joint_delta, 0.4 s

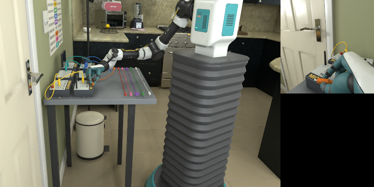R joints 3 36 90 88 -32 -12, 530 -312 906, 39 66 -64, 91 -17 38, 0, tips 14 36 124, 17 57 126, 6 44 66, -10 41 58, -21 40 53. Torso joints 415. Base. Camera 1085 909 1338, -55 -76 -34, -82 57 6

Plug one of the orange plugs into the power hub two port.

R494506522467501534500t504528487i505470485m500501497r499501497l500501497 B500500500
